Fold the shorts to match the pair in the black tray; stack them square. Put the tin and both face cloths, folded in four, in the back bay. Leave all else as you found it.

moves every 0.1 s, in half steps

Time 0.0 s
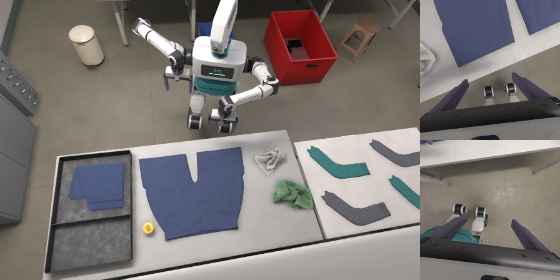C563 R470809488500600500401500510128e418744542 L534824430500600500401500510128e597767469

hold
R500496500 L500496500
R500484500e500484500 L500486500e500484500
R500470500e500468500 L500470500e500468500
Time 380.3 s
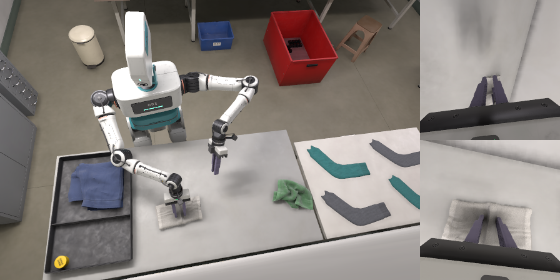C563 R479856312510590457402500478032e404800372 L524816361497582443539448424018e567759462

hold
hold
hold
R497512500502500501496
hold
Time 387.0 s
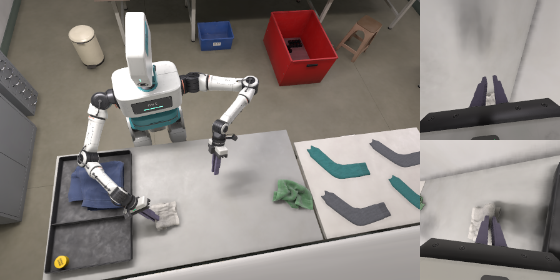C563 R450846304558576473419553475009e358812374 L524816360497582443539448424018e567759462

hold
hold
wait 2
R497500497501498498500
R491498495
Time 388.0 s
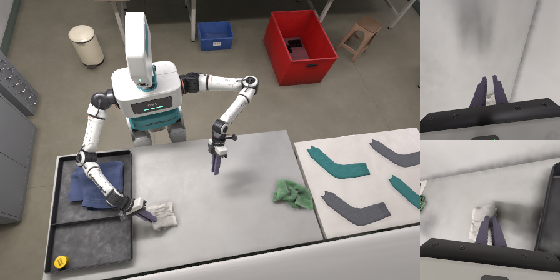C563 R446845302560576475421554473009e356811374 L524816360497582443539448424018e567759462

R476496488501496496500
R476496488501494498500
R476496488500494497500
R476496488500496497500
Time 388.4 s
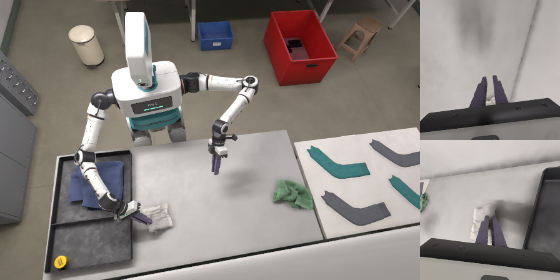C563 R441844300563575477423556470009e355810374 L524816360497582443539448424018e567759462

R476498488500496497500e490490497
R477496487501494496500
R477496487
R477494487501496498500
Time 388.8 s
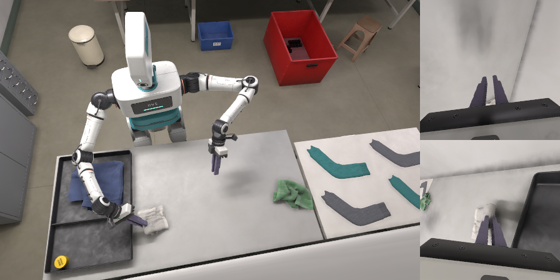C563 R435844297565573480425558469009e353808373 L524816360497582443539448424018e567759462

R477494487501496498500
R479496485500496497500
R479496485
R479494485501496498500
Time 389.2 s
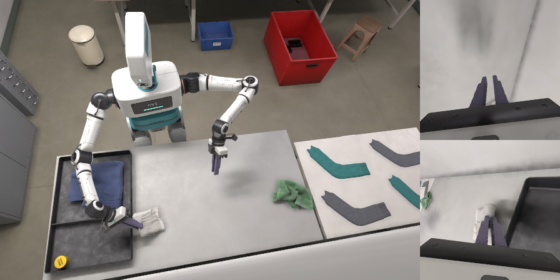C563 R430843293566573481426559467009e353806372 L524816360497582443539448424018e567759462

R480494486
R482496488500498497500
R486496491500498497500
R489496494
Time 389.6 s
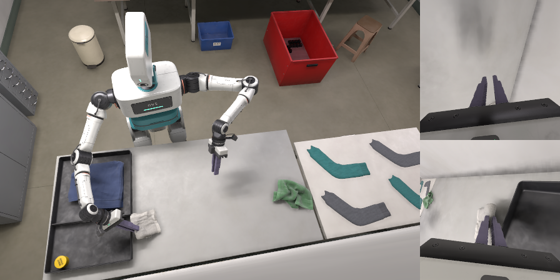C563 R426842291567572483428560466008e354805371 L524816360497582443539448424018e567759462

hold
hold
hold
hold
R497498497
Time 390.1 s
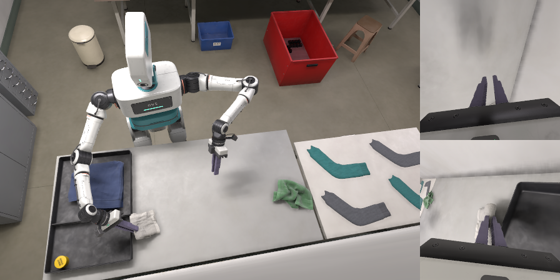C563 R426841290567572483427560466008e354804371 L524816360497582443539448424018e567759462

R494498495
R489496491
R486494491500502500500
R483492489501504498500
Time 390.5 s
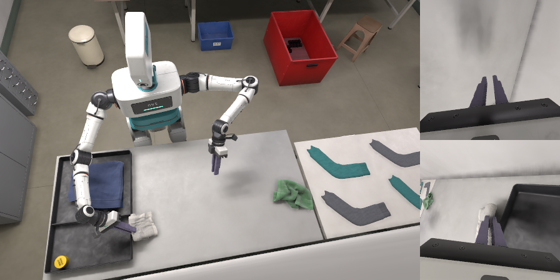C563 R423840289567572483427560467008e354803371 L524816360497582443539448424018e567759462

R479492488500504497500
R477494487498504499500
R477496487500504500500
R476496488500504500500
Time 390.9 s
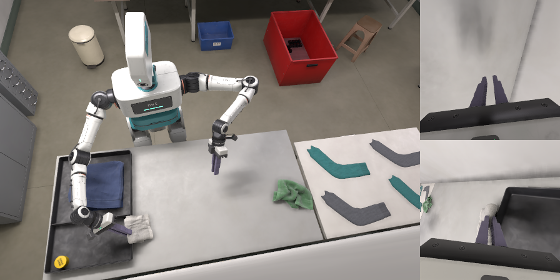C563 R418839286567572480426560470008e353802370 L524816360497582443539448424018e567759462

R478498489500504500500
R478500489500506500500
R476500488501506498500
R475500490501508498500
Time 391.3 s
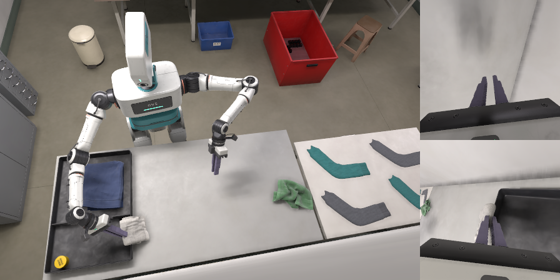C563 R413839283566572478425561473008e351801370 L524816360497582443539448424018e567759462

R475500490500508500500
R475502490500508500500
R475502490500508500500
R475502492500508500500
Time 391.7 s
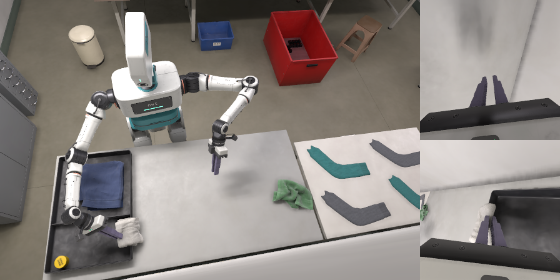C563 R407839281564572474424560477008e349801371 L524816360497582443539448424018e567759462

R474502494500508500500
R474504494500506500500
R475506495501506498500
R475510495501508498500
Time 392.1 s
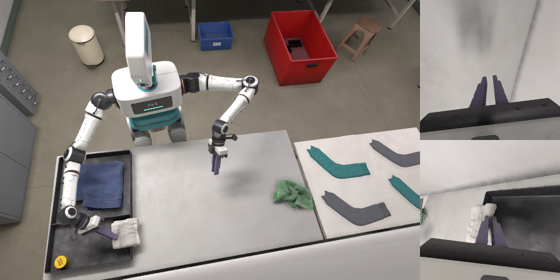C563 R402840280564571470423561481008e346802373 L524816360497582443539448424018e567759462

R475510495502506501500
R480510496502506501500
R483510496500506500500
R487508497
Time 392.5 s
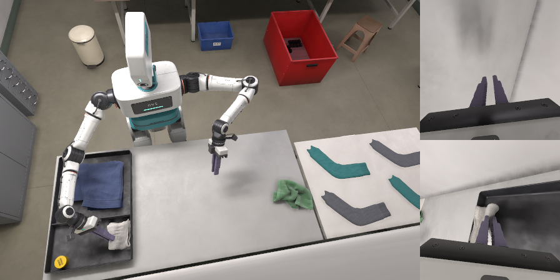C563 R397842279562572468422560483008e344803374 L524816360497582443539448424018e567759462

R491504498500502500500
hold
hold
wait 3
R494502501
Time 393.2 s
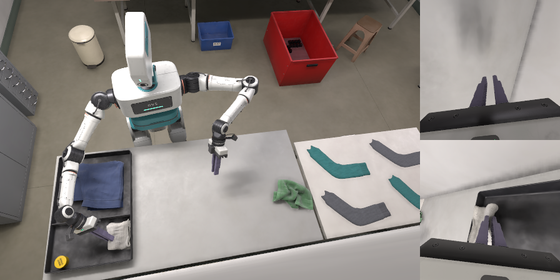C563 R396843279562572468422560484008e344803374 L524816360497582443539448424018e567759462

R490506500501502498500
R486510499501504498500
R481512498502504501500
R476512498502504501500
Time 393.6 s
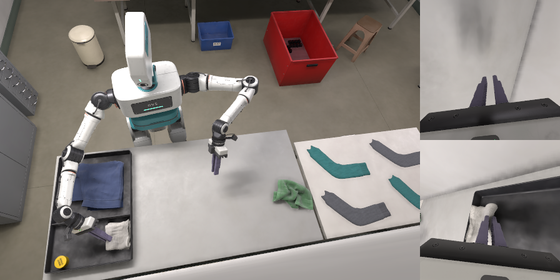C563 R393845279561572467422560485008e343803375 L524816360497582443539448424018e567759462

R470514499500506500500
R467514499500506500500
R467512496500506500500
R467512496
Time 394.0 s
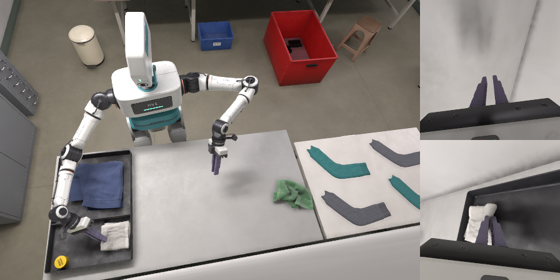C563 R386848278560572465421560488008e341804377 L524816360497582443539448424018e567759462

R466510498503504500500
R466508498503506500500e486492504
R466506498
R466506500500504500500
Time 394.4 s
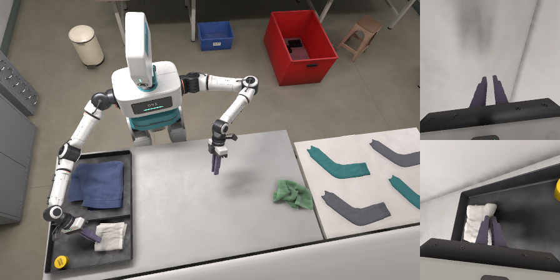C563 R378849278559572464421561490008e338803377 L524816360497582443539448424018e567759462

R466506500500504500500
R464506499500504500500
R464504499
R464504499502504501500
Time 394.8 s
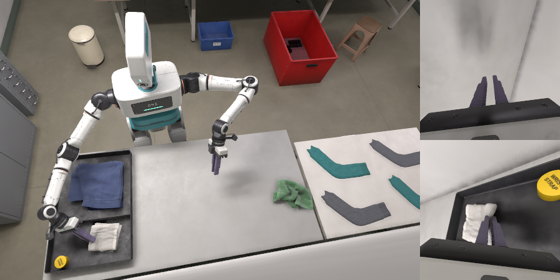C563 R370851278559572462421561492008e337802378 L524816360497582443539448424018e567759462

R464504496
R464504496500504503500
R464504499
R462504499
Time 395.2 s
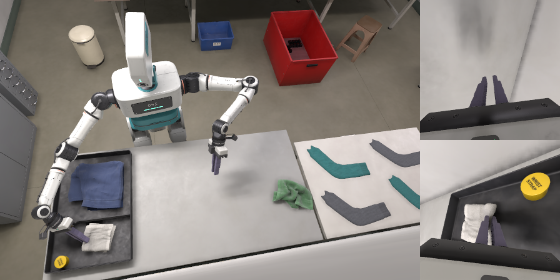C563 R362851278557572461420560493008e336801378 L524816360497582443539448424018e567759462

R464502499499502502500
R466502498
R466504498500502503500
R466502498500500503500
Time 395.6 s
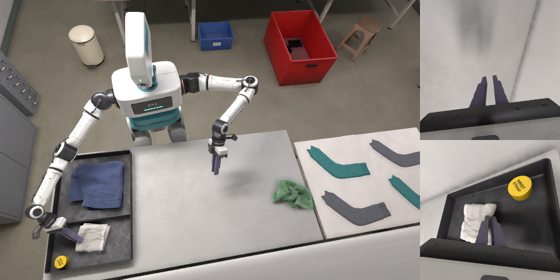C563 R355852277557572460420559493008e336798377 L524816360497582443539448424018e567759462

R466502498
R468502497499502502500
R476502498
R481500498500502503500
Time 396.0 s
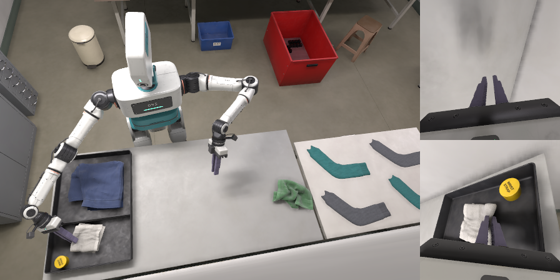C563 R349852277556572459419559493008e338794374 L524816360497582443539448424018e567759462

R487500497
R493502499500500503500
R497502500
hold
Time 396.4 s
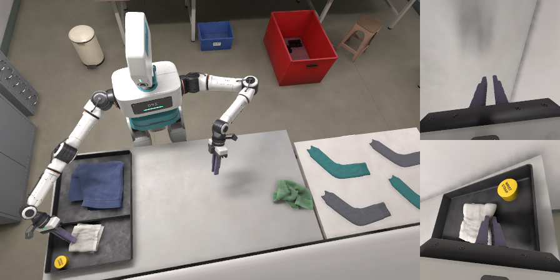C563 R348852277555573460419558492008e339793373 L524816360497582443539448424018e567759462

hold
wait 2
R498502499
R497502497
hold
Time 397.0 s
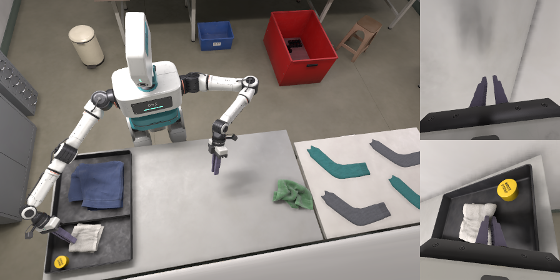C563 R347852277556573460419558492008e340792372 L524816360497582443539448424018e567759462

hold
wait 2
R493500502 B500500502
R487500503500502500500 L503500503500498500500 B500500506
R486502504500504500500 L509500508 B500500510
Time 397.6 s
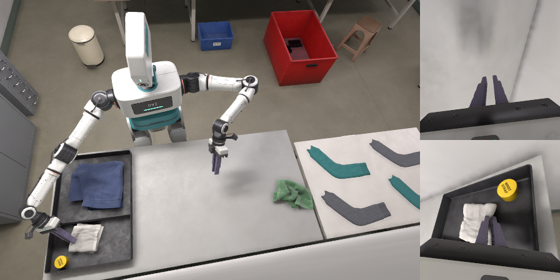C563 R348852277556573460419558492008e340791372 L525816361498582443540448424018e567759463

R483502504 L512500510500498500500 B499500513
R478500508502504501500 L511500512500496500500 B499500516
R473502511502506501500 L510500510 B499500519
R464502515500506500500 L509500508500498500500 B500500520
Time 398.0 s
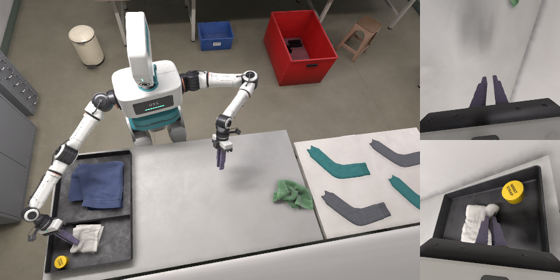C563 R352852275556573461418557491008e340794371 L532816369502582443545448427018e567760473

R459500515500506500500 L508500506500498500500 B500500520
R455500517500506500500 B499500520
R454500519500508500500 B499500520
R454500519501508498500 B499500518
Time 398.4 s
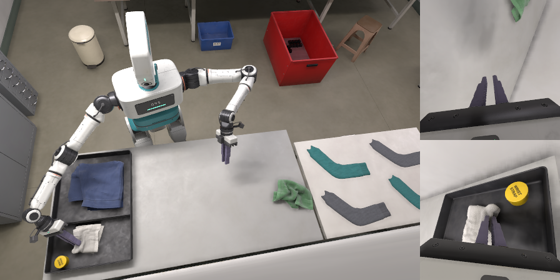C563 R354852274556573461419557490008e338797372 L539816377506582443550448431018e566761483

R455502517500506500500 L497500495 B500500515
R459502515500506500500 L494500492500502500500 B500500511
R463502514500506500500 L490500490 B500500508
R469502513500506500500 L490500490500502500500
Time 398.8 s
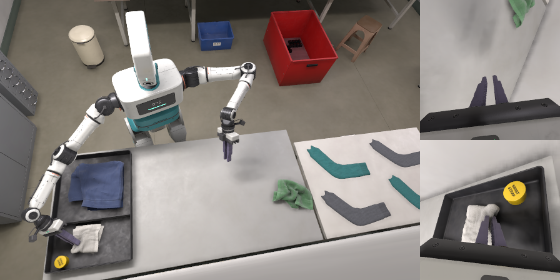C563 R352852275556573461419558491008e336797373 L541816379507582443552448432018e566760487

R475502511 L492500488500504500500
R480502509500502500500 L492500488
R486502504 L494500492
R493500502502502501500 L497500497
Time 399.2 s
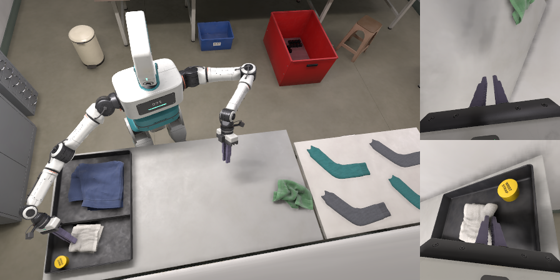C563 R348852277556573460419558492008e333798375 L540816377506582443551448431018e566760484

hold
R497500500 L498500499500502500500
hold
hold
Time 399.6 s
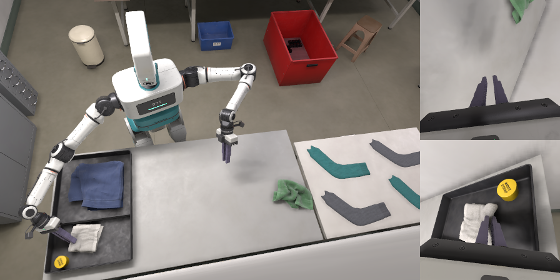C563 R347852277555573460419558493008e333798375 L539816377506582443550448431018e566760484

R500500500500500500500
R496500499499500502500
R490500500
R487500500497500503500
R489500501
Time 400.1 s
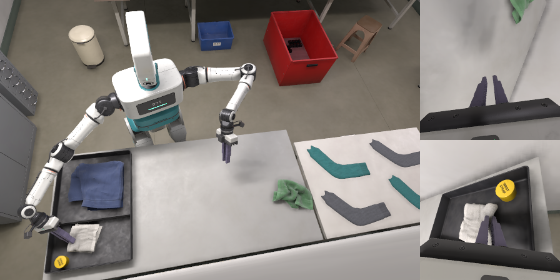C563 R346852277555573459418556491008e332797376 L539816377506582443550448431018e566760484

R489502501497502503500
R489502501
R490500500497500503500
R488500498
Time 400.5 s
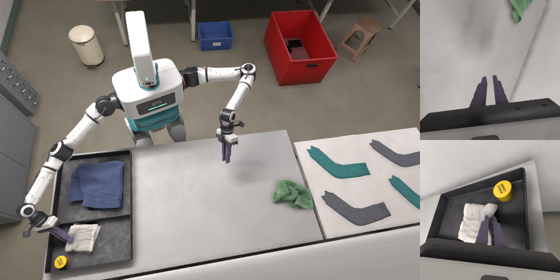C563 R343852277553573457417555490008e331797377 L539816377506582443550448431018e566760484

hold
hold
hold
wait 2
R498500499499500502508
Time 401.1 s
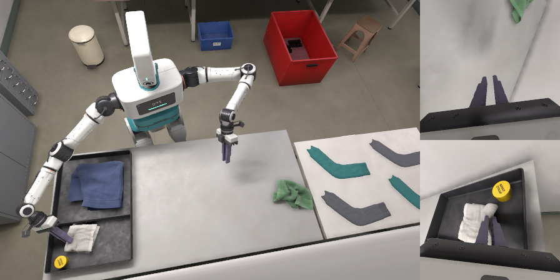C563 R343852277553573457417555490008e331797377 L539816377506582443550448431018e566760484

R497500500500500503510
R497498500502502501506
R498498499500502500513
R498498499
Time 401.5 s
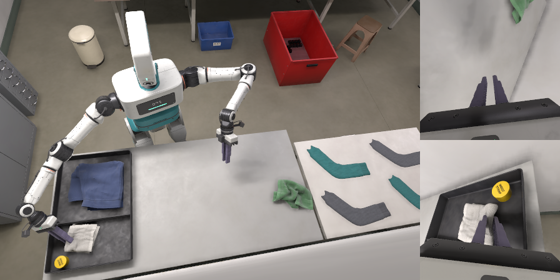C563 R342852277553573457417555491018e331797377 L539816377506582443550448431018e566760484

R498498499499500502510
R498498499
R497498500
R490494502
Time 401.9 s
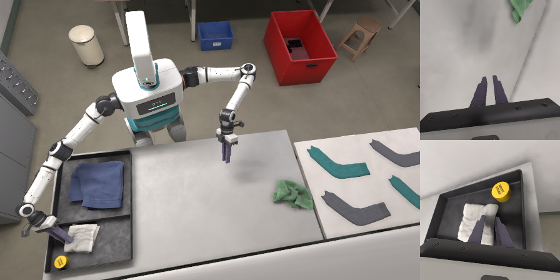C563 R342851277552573457416554491028e331797377 L539816377506582443550448431018e566760484

R482492503
R478490505
R478492505
R479492503
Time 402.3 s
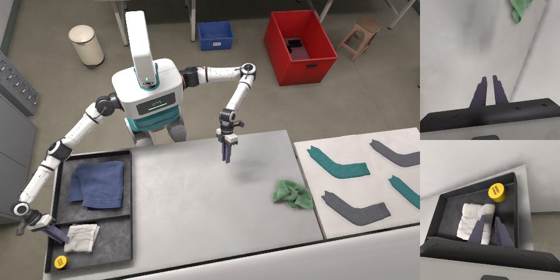C563 R337849278552573456416554491028e330795377 L539816377506582443550448431018e566760484

R481490505
R481476510
R486462517
R491456521
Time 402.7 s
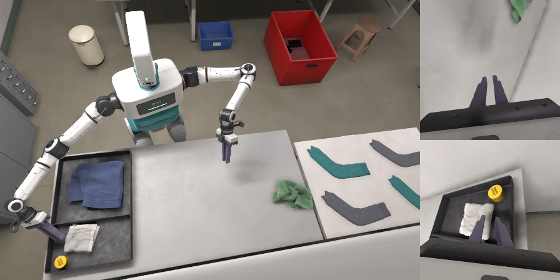C563 R333843280552573456416554491028e327793379 L539816377506582443550448431018e566760484

R493456521502500501500
R511458522501496506500
R528458526500494513500
R537460528500492516500
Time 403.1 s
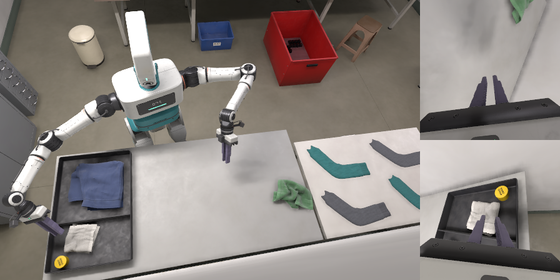C563 R337834286548577458413548489028e319788387 L539816377506582443550448431018e566760484

R537460528500492516500e468438533
R538462526500492516500e477444525
R540460527500490516500e489478514
R538462526500492516500e495504509
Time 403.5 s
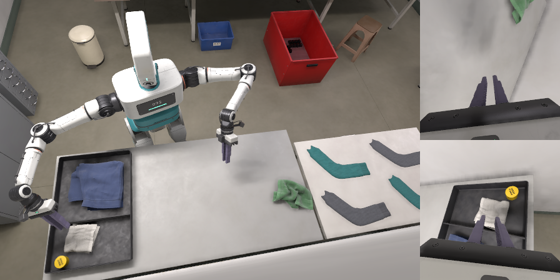C563 R346825291540583461408536483028e314779392 L539816377506582443550448431018e566760484

R534460525499494514500e497506503
R534460528499492514500
R532460527500492516500
R521476515
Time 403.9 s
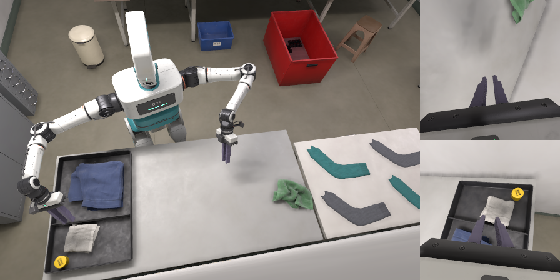C563 R353816297532587462406525478028e314779393 L539816377506582443550448431018e566760484

R509490505500498503500
hold
hold
hold
hold
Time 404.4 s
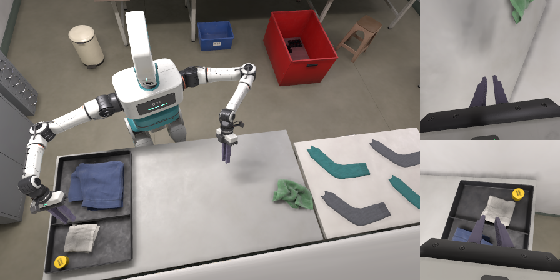C563 R353816297532587462406525478028e314778393 L539816377506582443550448431018e566760484

B500500496
B500500482
R497500500 L498500499 B500500465
B500500453
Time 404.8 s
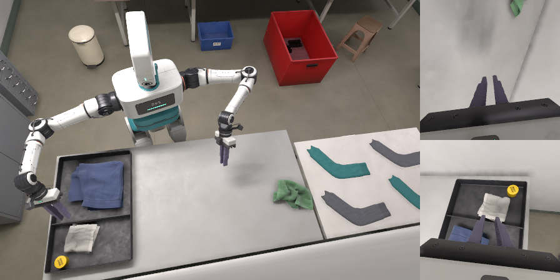C563 R344816301530587461405525483028e310778399 L534816371503582443546448428018e566760477

R497502500 B500500453
B500500463
B500500481
hold
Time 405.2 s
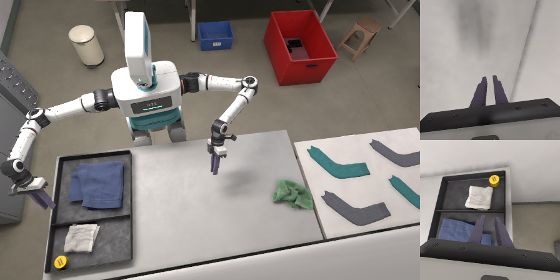C563 R326816312526587457403525494028e303778413 L522816360497582443538448423018e566760461

R504500498 L502500501
L502500501
hold
R499500502
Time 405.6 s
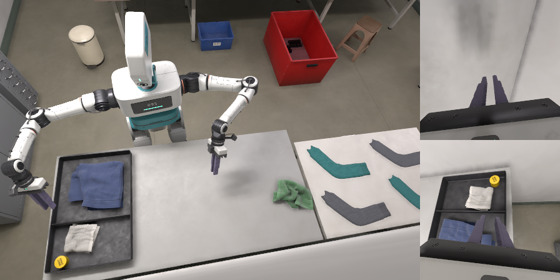C563 R327816312526587458403525493028e303778412 L523816361497582443538448424018e566760462

hold
hold
L511504499500496497500
L527510499498490496503
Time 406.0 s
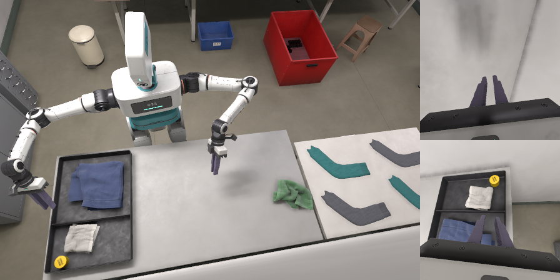C563 R326816312525587458403525494028e303778412 L524816360498582443539448424018e566760462

L543516499498486493500
L555522499498480490504
L567526498497476487500
L574526499497474487500
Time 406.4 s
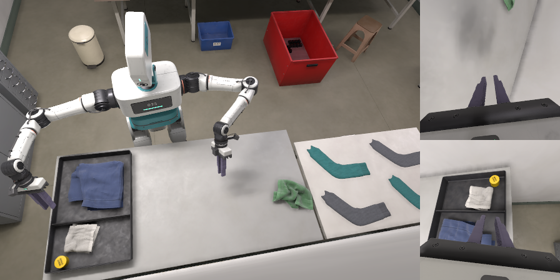C563 R326816312526587458403525494028e303778412 L536821360512580442545444431022e567762463

L578528500497472487500
L579528498496472486503
L577528498496472486500e497502487
L575528500497472487500
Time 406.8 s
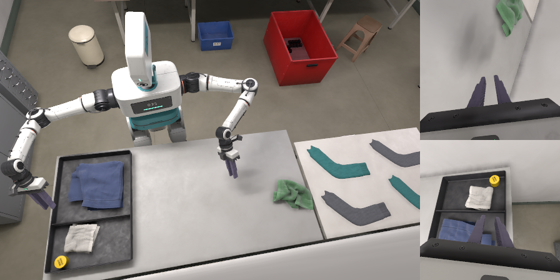C563 R326816312526587458403525494028e303778412 L553827360532577445553437443025e567764462

L575526500497472487500
L577528501499472486504
L577528501497472485500
L577528501496472486500
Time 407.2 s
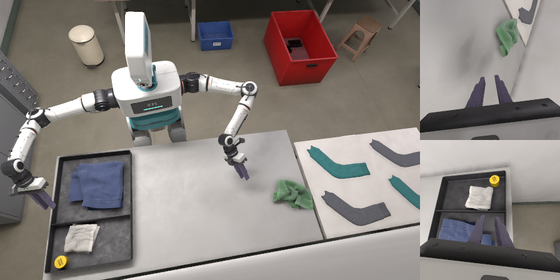C563 R326816312525587458403525494028e303778412 L570833360550572452557431456029e566766458

L576526503496474486500
L574526501497474485503e493510468
L574526501497472487500e491508467
L574526501497472487500e489514463
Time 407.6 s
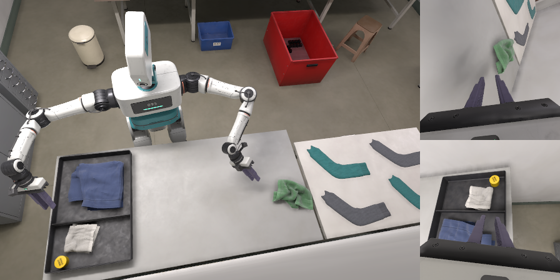C563 R326816312525587458403525494028e303778412 L587839360566565462558424470032e565769452

L574528504497472487500e488520461
L571526504496474486504e486518460
L564524504497476487500
L556518502498478490500
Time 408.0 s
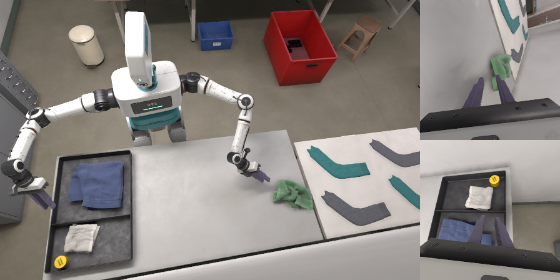C563 R326816312525587458403525494028e303778412 L603845361579557476555418483036e562773443

L544516503498484490500
L530510501498490493500
L514504501
hold
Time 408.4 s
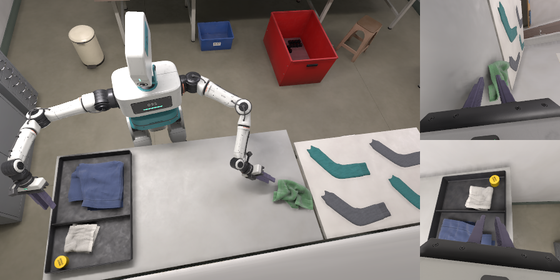C563 R326816312525587458403525494028e303778412 L610847361583553483552415489036e560776439

L499500502500500500500
hold
L501502498500500500503
L509504492500498500500
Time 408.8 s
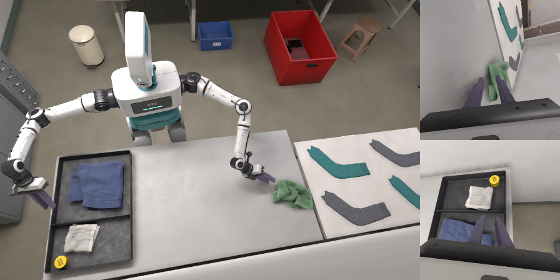C563 R326816312526587458403525494028e303778412 L610847361583553483552415490036e560776439

L517506488502494501504
L526508485502492501500
L529508480499492502500
L531508481499492502500
